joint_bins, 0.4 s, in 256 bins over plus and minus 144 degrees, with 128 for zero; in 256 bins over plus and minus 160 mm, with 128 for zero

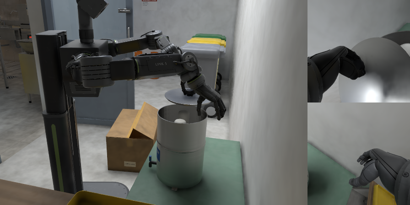R joints 124 69 -121 101 73 -64 53, 559 -392 407, 0 0 -100, 95 -30 0, 56, tips 12 5 104, 18 73 105, 3 73 105, -11 74 102, -23 75 92. L joints 102 9 -97 93 67 -70 71, 527 -98 386, 0 0 -100, -94 33 0, 18, tips 13 -24 104, 18 -55 105, 3 -53 105, -10 -48 102, -23 -50 92. Torso joints 662. Base. Camera 346 -1242 772, 2 94 -35, 100 -1 1

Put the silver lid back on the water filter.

126 128 130 128 128 127 128 175 128 128 128 128 128 128 128 128 128 128 128 128 128 128 128 128 119 126 123 128 129 133 9 128 128 128 128 128 128 128 128 128 128 128 128 128 128 128 128 128 128 128
